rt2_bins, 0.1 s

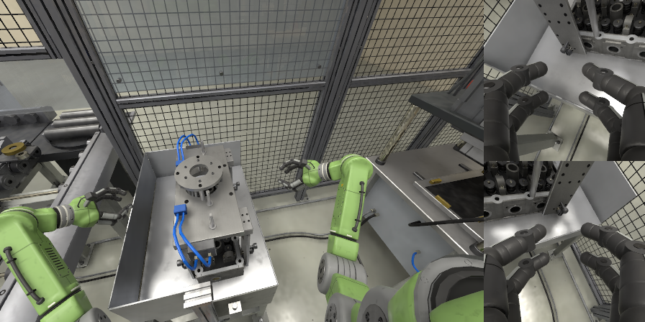R 603 -278 239, 54 62 -58, 84 -37 38, 36, tips 18 -26 146, 18 25 146, -18 26 146, -18 -26 146. L 583 315 239, 58 -57 -58, -81 -43 -39, 36, tips 19 26 147, 18 -26 147, -18 -26 146, -18 26 147. Base. Head -11 42. Camera 116 -15 798, 73 -14 -67, -18 -98 0

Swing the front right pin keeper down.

1 128 128 128 128 128 128 182 128 128 128 128 128 128 128 128 128 128 128 128 128 128 128 128 128 128 183 128 128 128 128 128 128 128 128 128 128 128 128 128 128 128 128 128
